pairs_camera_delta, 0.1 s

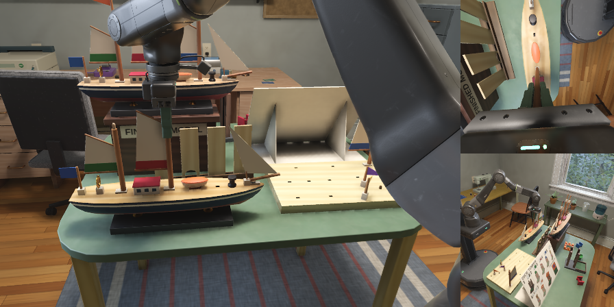R -143 -51 730, -2 90 43, 13 43 -89, 12. Base. Camera 524, 2 -90 -44

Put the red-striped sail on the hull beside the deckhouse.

position x=-1 y=+0 z=-1 rotation rx=+0.2 ry=+0.0 rz=+0.0 grip=+22 | base forward=+0 left=+0 turn_left=+0.0
